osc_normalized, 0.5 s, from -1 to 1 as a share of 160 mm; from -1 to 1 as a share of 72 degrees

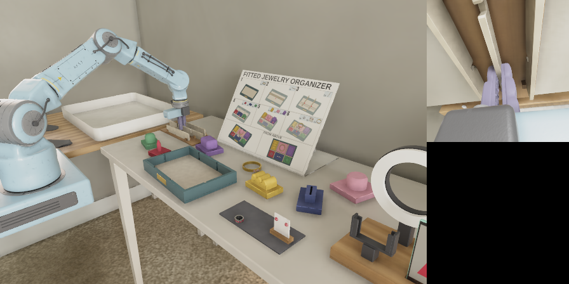R 674 166 32, 1 0 -100, -100 1 -1, 5. Camera -28 -949 481, 57 73 -37, 78 -63 -5

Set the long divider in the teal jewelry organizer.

[-0.134, -0.197, 0.396, 0.000, -0.002, -0.007, 1.00]
